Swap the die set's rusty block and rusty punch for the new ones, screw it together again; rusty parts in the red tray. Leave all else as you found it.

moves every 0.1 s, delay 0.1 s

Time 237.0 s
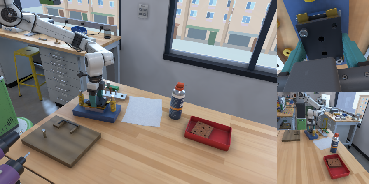C532 R450653466500600500477500403072e414594541

hold
hold
hold
hold
hold
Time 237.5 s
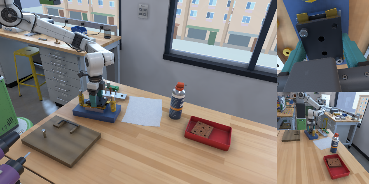C532 R450653466499600500477500403072e415594541

hold
R499499500
R499501500
R499503500
R500501500
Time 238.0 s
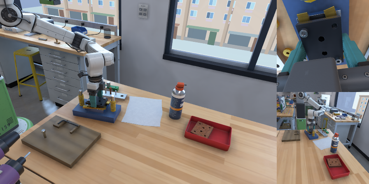C532 R450653467500600500476500403072e415594541

hold
R500499500
hold
hold
R499500500500500500516
hold
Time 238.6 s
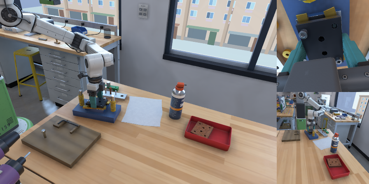C532 R450654467501600500476500403072e414595541

hold
R500500500
hold
hold
hold
hold
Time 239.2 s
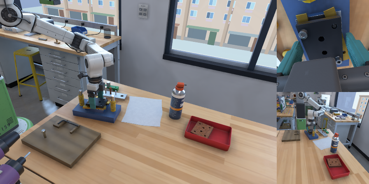C532 R450654466500600500476500403088e414595541

R500500500500500500475
hold
hold
hold
hold
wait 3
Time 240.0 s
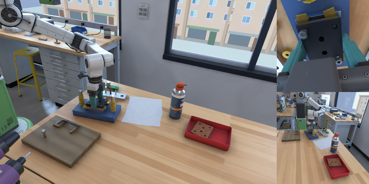C532 R450654466500600500476500403072e414595541

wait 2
R499489501
R499478501
R500469500
R501459499
R505449495e516473498
R509455490
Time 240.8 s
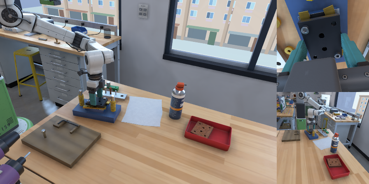C532 R450646466500600499476499403063e416592542

R510473488
R505487493
hold
R500500500
R494499502500500500531
